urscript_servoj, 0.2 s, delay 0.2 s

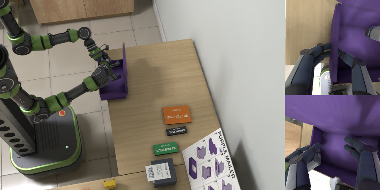R joints -15 2 99 53 -68 84, 556 18 870, 46 30 -83, 14 -95 -27, 59, tips 0 -39 146, 12 38 147, -12 38 147. L joints -1 -5 101 51 -77 69, 530 110 814, 49 -17 -86, -15 -98 10, 4, tips 0 11 142, 12 -9 144, -12 -10 144. Torso joints 637. Base. Camera 432 -985 2434, 13 46 -88, 97 -24 2
servoj([-0.2666, 0.0397, 1.7364, 0.9319, -1.1900, 1.4690]) # right
rq_move(135) # right
set_thumb([0.000, -0.039, 0.146]) # right
set_index([0.012, 0.038, 0.147]) # right
set_middle([-0.012, 0.038, 0.147]) # right
servoj([-0.0134, -0.0844, 1.7581, 0.8852, -1.3471, 1.1968]) # left
rq_move(248) # left
set_thumb([0.000, 0.011, 0.142]) # left
set_index([0.012, -0.009, 0.144]) # left
set_middle([-0.012, -0.010, 0.144]) # left
set_torso([0.637])
set_base([0.000, 0.000, 0.0000])

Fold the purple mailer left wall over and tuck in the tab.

servoj([-0.3213, 0.0874, 1.6178, 1.0466, -1.1171, 1.3750]) # right
servoj([-0.0449, -0.1401, 1.8089, 0.8484, -1.2466, 1.2799]) # left
rq_move(255) # left
set_thumb([0.000, -0.009, 0.131]) # left
set_index([0.012, 0.007, 0.136]) # left
set_middle([-0.012, 0.007, 0.137]) # left
set_base([0.000, 0.000, 0.0003])
